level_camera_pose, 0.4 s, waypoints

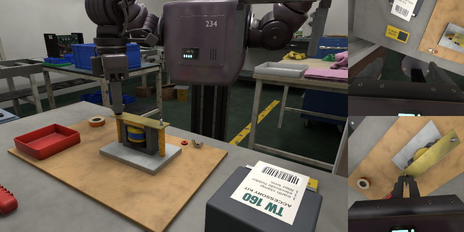R -132 173 507, 0 100 0, 34 0 -94, 12. L 179 37 429, 0 100 0, -94 0 34, 110. Base. Camera 288, 0 36 93, 100 1 0
R467543377500600500534500406012 L545509357500600500406500534110 B500500500

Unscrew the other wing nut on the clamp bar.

R467543377500600500558500419000
